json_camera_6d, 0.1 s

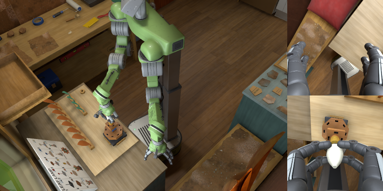R -209 140 1539, 6 60 80, -78 -47 42, 10, tips 19 -14 129, 18 12 130, -18 12 129, -18 -12 129. L 86 355 1420, 7 75 66, -97 -10 22, 126, tips 18 74 147, 18 -74 147, -18 -74 147, -18 74 147. Base. Camera 1540, -6 -60 -80
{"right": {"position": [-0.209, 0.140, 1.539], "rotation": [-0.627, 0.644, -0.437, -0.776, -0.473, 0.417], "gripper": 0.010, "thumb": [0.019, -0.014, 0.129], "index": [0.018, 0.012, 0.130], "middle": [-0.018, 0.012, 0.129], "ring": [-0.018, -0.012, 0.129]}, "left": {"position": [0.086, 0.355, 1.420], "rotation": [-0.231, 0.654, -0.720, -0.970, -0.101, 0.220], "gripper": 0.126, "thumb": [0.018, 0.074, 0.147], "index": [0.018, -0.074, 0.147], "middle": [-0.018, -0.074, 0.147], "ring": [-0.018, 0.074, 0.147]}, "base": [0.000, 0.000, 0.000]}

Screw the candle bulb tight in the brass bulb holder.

{"right": {"position": [-0.208, 0.140, 1.537], "rotation": [-0.626, 0.646, -0.436, -0.777, -0.473, 0.416], "gripper": 0.010, "thumb": [0.019, -0.015, 0.129], "index": [0.018, 0.013, 0.130], "middle": [-0.018, 0.013, 0.129], "ring": [-0.018, -0.013, 0.129]}, "left": {"position": [0.086, 0.355, 1.420], "rotation": [-0.231, 0.655, -0.720, -0.971, -0.101, 0.219], "gripper": 0.126, "thumb": [0.018, 0.074, 0.147], "index": [0.018, -0.074, 0.147], "middle": [-0.018, -0.074, 0.147], "ring": [-0.018, 0.074, 0.147]}, "base": [0.000, 0.000, 0.000]}
